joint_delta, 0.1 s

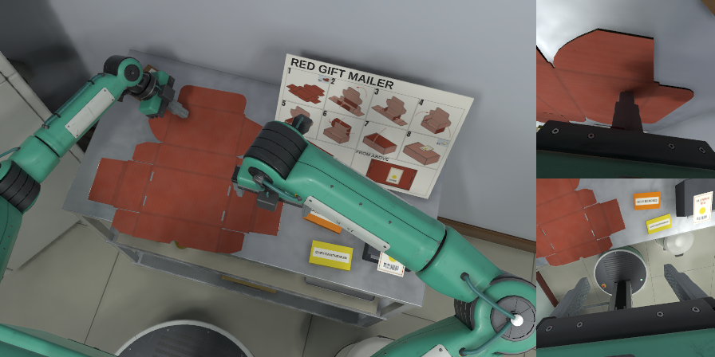R joints 109 40 -88 115 -71 96 -103, 481 -139 379, 0 0 -100, 0 -100 0, 110. L joints 53 25 -50 53 84 -73 106, 749 195 19, 8 -57 -82, 99 10 2, 0. Torso joints 679. Base. Camera 205 -214 1263, 33 10 -94, 31 -95 1

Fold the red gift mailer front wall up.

R501500500499501501500500 L471534495578500510539500 B500500500
